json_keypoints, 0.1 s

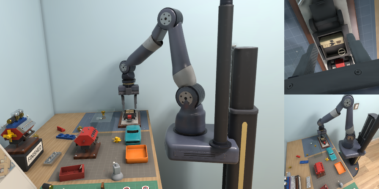R 389 -128 72, 0 0 -100, -98 -21 0, 54. Base. Camera 82 1093 426, 18 -96 -22, -98 -18 -3
{"arm": {"points": [389.2, -127.9, 192.5, 425.2, -120.4, 72.4, 352.9, -136.2, 72.6]}, "base": [0.0, 0.0, 0.000]}

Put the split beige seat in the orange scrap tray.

{"arm": {"points": [389.7, -128.6, 181.1, 425.8, -121.3, 61.1, 353.6, -137.0, 61.2]}, "base": [0.0, 0.1, 0.000]}
